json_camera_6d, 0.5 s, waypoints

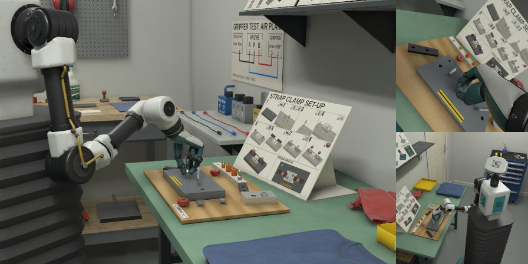R -34 115 1588, -1 98 19, 79 -11 60, 6, tips 15 36 124, 24 56 126, 6 58 125, -10 43 56, -22 42 51. Base. Camera 481, 0 -98 -19
{"arm": {"position": [-0.034, 0.115, 1.588], "rotation": [-0.609, -0.153, 0.778, 0.793, -0.110, 0.599], "gripper": 0.006, "thumb": [0.015, 0.036, 0.124], "index": [0.024, 0.056, 0.126], "middle": [0.006, 0.058, 0.125], "ring": [-0.010, 0.043, 0.056], "little": [-0.022, 0.042, 0.051]}, "base": [0.000, 0.000, 0.000]}

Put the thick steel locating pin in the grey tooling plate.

{"arm": {"position": [-0.034, 0.123, 1.589], "rotation": [-0.607, -0.155, 0.780, 0.795, -0.118, 0.595], "gripper": 0.000, "thumb": [0.015, 0.044, 0.122], "index": [0.023, 0.051, 0.124], "middle": [0.006, 0.054, 0.123], "ring": [-0.011, 0.042, 0.056], "little": [-0.022, 0.042, 0.050]}, "base": [0.000, 0.000, 0.001]}
